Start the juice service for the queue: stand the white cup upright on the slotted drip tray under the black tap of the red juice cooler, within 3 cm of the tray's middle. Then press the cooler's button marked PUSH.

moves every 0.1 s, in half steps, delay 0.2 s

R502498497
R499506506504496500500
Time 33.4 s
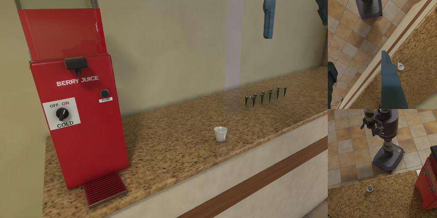C520 R570509392500600499404500528116e574432335

R497522521509492501500
R495540536514488499500
R492556553519482500500
R488566563523478500500
R486572571528476500500
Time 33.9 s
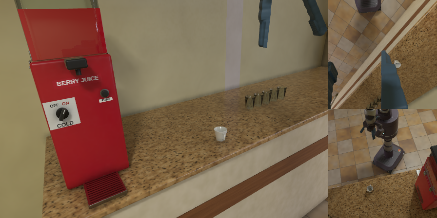C520 R569518400500600508402499519116e573435336

R486574571531474500500
R486576573531476500500
R487576572531476500500
R486576573531474500500
R485572572532474501500
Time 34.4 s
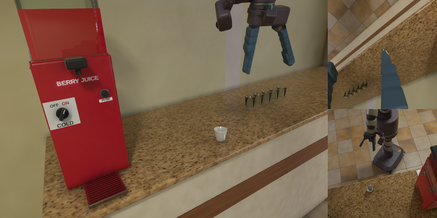C520 R566540420496596529400497495116e574444341

R486574571530476501500
R486574571524484503500
R487578569513494501500
R488578567
R486580566
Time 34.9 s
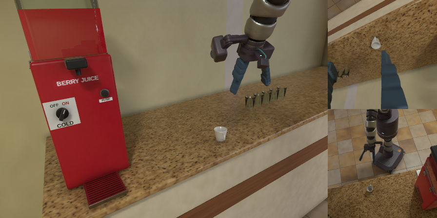C520 R562562441489589545403499477116e578459355

R487576569
R487580569
R489578568
R488580567
R489580566
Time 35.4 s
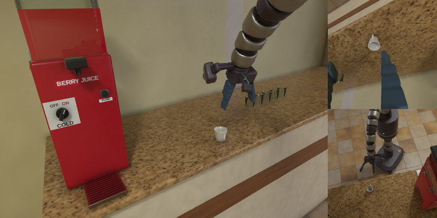C520 R559584460489589544403499477116e574480376

R488578558
R492570553507500500500
R492560544
R495548532
R497530524
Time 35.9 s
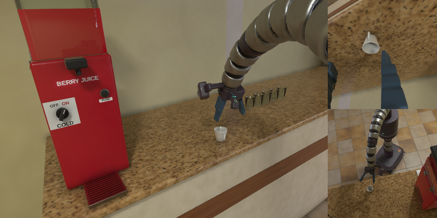C520 R556605476489589545403499476116e569503389

R498520511
R500504504
hold
hold
hold
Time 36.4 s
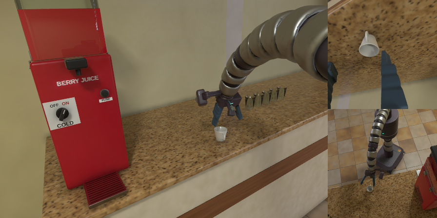C520 R555610480489588546403500476116e567509392

hold
R502496497
R503492495
hold
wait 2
R500512504500500500497
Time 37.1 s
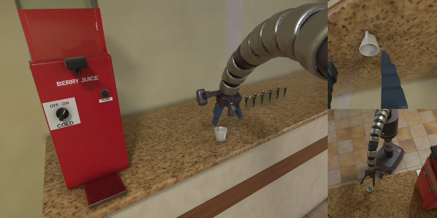C520 R555610479489588547403500477116e568509391

R500530512500500500491
R498548520
R496556526500500500493
R500554528
R503548523503500499491
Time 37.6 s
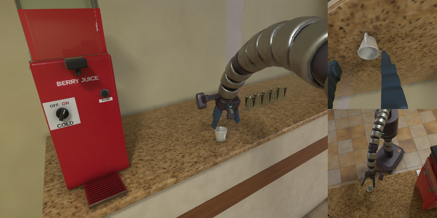C520 R554619483489589545403500476104e566521396

R505534519
R503522514
R503510507
hold
hold
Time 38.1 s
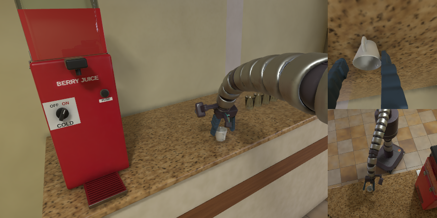C520 R555630489489589545403500476091e566535399

R501494498502500501461
hold
hold
hold
hold
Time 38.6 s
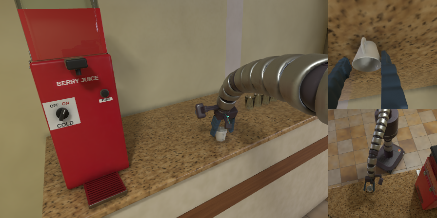C520 R555630489489588546403500476069e566534398

hold
R502494497
R499482495
R496466491
R493452489
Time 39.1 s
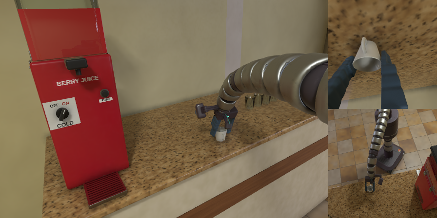C520 R555629488489588546403500476067e566533398

R492448486
R493454489
R494464490
R498478496
R499488497
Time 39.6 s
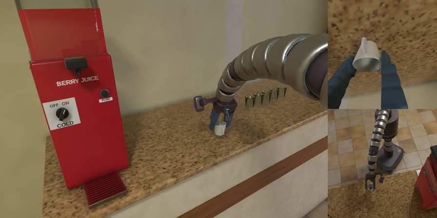C520 R553618486489588546403500476067e565521396

hold
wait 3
R501494498
hold
hold
R485494486
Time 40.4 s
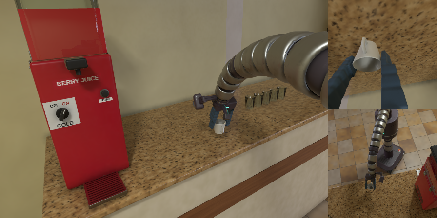C520 R552617486489588546403500476067e565521396

R464494471500496500500
R442494453498492499500
R429496448498490499500
R418498439498490499500
R411496438499490502500
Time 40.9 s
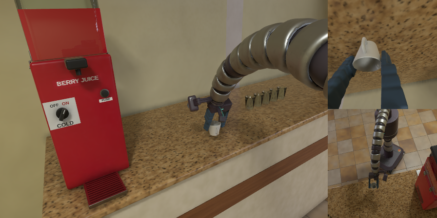C520 R541617478487588546404501472067e559514392

R411498435497488501500
R411494435497488501500
R411494435497488501500
R409498434497488501500
R410494439499488502500
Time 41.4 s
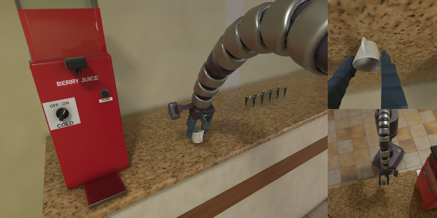C520 R516617461482588545407501462067e544507384

R410492437499488502500
R412494433498488499500
R409496434498488499500
R410496437499488502500
R410496437499488502500
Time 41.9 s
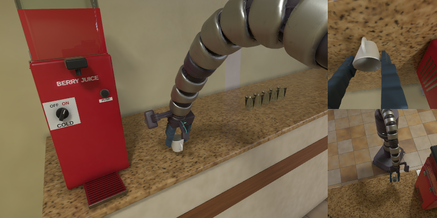C520 R491617445478588543412501453067e527504374

R411494435499488502500
R409494434499486502500
R411494435500488500500
R411494435500488500500
R411496435499488502500
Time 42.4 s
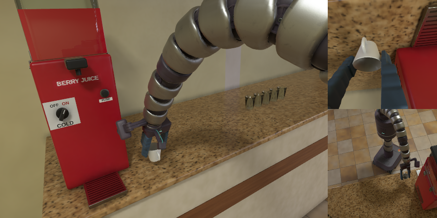C520 R466616428474588540418501443067e511504362

R412496436499488502500
R412496433499488502500
R413496434501488503500
R415496440501488503500
R421502446501488503500
